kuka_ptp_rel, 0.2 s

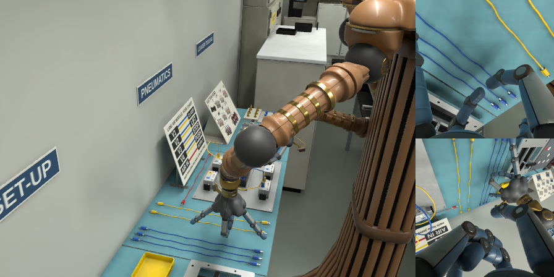R joints 0 -36 -21 142 14 -67 -35, 390 31 291, 51 54 -67, 46 49 74, 0, tips 0 28 137, 30 0 179, 0 -23 92, -30 0 179. L joints 53 72 -138 107 -128 54 -17, 465 261 71, -1 0 -100, -3 -100 0, 10, tips 0 17 161, 145 0 159, 0 -13 161, -141 0 162. Torso joints 655. Base. Camera 252 1447 1071, 22 -87 -44, -97 -26 2

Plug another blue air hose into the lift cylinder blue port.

R: PTP_REL {A1 -3.41, A2 1.92, A3 -3.97, A4 -1.68, A5 -7.24, A6 1.84, A7 7.62}
L: PTP_REL {A1 -0.33, A2 -1.26, A3 -0.37, A4 -1.88, A5 -0.39, A6 -0.62, A7 -0.51}
L: GRIP(0.0)
L: SET_thumb({thumb_x 0.0, thumb_y -4.8, thumb_z -4.4})
L: SET_index({index_x -6.6, index_y 0.0, index_z 5.6})
L: SET_middle({middle_x 0.0, middle_y 10.0, middle_z -6.8})
L: SET_ring({ring_x 4.8, ring_y -1.0, ring_z 4.7})
